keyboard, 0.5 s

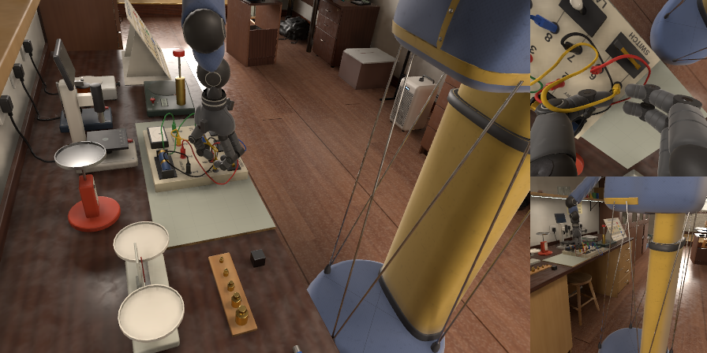R -85 594 867, 2 100 8, 87 3 -50, 16, tips 0 -20 159, 15 18 160, -15 18 160. Base. Camera 1431, 5 59 81, 100 -9 0

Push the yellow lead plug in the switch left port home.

> a1 r1 s1 k3 j1
